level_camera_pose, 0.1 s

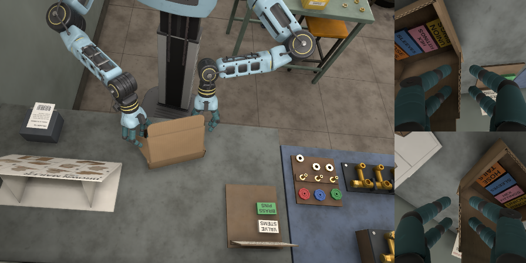R -100 892 411, 22 90 -38, 60 18 78, 25, tips 18 -21 131, 19 21 131, -19 21 131, -19 -21 131. L 133 892 480, 7 88 -46, 99 -10 -4, 25, tips 19 21 131, 19 -21 131, -19 -21 131, -19 21 131. Base. Camera 1062, 10 89 45, 99 -12 0
R475723353522590462560518578025t500500500i500500500m500500500r500500500 L533723370507588454599490496025t500500500i500500500m500500500r500500500 B500500500

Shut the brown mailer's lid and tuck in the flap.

R476723352522590462560519577025 Lr500500501
